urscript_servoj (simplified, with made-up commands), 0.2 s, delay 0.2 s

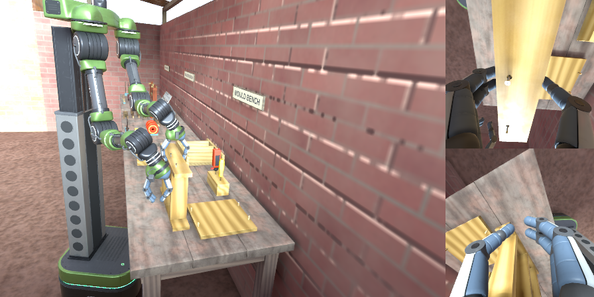R joints 46 12 94 29 -78 133, 468 -546 203, 0 -1 -100, -100 -5 0, 16, tips 0 -17 145, 12 16 147, -12 16 147. L joints -58 40 61 -40 -92 -104, 477 -275 272, 0 0 -100, 92 38 0, 68, tips 0 43 145, 12 -42 146, -12 -42 146. Torso joints 748. Base. Camera 720 -1508 745, -2 95 -31, 100 5 8
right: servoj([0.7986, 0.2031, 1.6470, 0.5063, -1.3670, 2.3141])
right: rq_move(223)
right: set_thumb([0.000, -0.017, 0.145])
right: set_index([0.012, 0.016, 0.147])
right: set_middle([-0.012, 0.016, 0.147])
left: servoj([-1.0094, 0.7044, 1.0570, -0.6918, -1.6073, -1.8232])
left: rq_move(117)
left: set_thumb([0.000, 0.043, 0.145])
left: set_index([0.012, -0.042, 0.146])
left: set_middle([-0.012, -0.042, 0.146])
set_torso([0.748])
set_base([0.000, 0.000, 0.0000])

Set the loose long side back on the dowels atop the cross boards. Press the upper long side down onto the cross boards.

right: servoj([0.7984, 0.2033, 1.6445, 0.5063, -1.3653, 2.3133])
left: servoj([-1.0096, 0.7089, 1.0459, -0.6943, -1.6030, -1.8187])
left: rq_move(111)
left: set_thumb([0.000, 0.046, 0.145])
left: set_index([0.012, -0.044, 0.146])
left: set_middle([-0.012, -0.044, 0.146])
set_base([0.000, 0.000, -0.0001])
